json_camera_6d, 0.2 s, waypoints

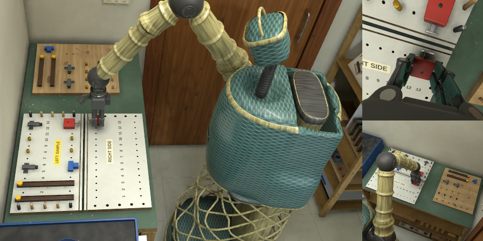R -354 -11 1901, -14 68 72, -13 -74 67, 47. Base. Camera 1472, 14 -68 -72
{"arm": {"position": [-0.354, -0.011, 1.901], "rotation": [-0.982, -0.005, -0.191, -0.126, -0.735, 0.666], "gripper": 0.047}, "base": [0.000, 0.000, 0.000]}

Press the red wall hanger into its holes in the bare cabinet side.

{"arm": {"position": [-0.354, -0.011, 1.902], "rotation": [-0.981, -0.005, -0.192, -0.127, -0.735, 0.666], "gripper": 0.037}, "base": [0.000, 0.000, 0.000]}
